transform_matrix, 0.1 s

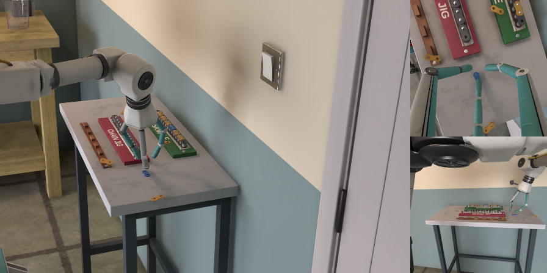R 500 -435 38, 20 32 -93, 66 -75 -12, 32, tips 0 -22 199, 19 11 199, -20 11 199. Base. Camera 13 -1834 756, 39 83 -40, 91 -41 3
matrix: 0.729 0.656 0.196 0.500 0.586 -0.746 0.317 -0.435 0.354 -0.116 -0.928 0.038; gripper: 0.032; thumb: 0.000 -0.022 0.199; index: 0.019 0.011 0.199; middle: -0.020 0.011 0.199
base: 0.000 0.000 0.000

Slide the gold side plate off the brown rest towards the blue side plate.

matrix: 0.729 0.656 0.196 0.500 0.586 -0.746 0.317 -0.434 0.354 -0.116 -0.928 0.041; gripper: 0.031
